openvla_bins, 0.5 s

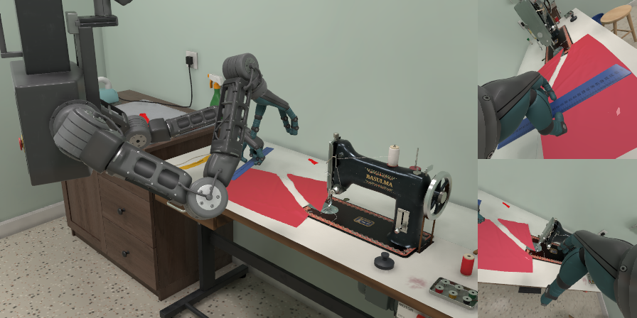R 94 -76 1447, 0 93 37, 91 -16 39, 96, tips 15 -12 123, 21 106 124, 4 106 125, -12 107 122. L 46 21 1910, -1 93 38, -87 -20 46, 18, tips 17 -23 107, 17 -68 108, 7 -44 65, -10 -42 57. Base. Camera 801, 0 -93 -38

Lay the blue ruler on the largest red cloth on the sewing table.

128 128 128 128 128 128 255 128 128 128 128 128 128 128 128 128 128 128 128 146 148 88 128 66 101 7 128 128 128 128 128 128 128 128 128 128 128 128 128 128 128
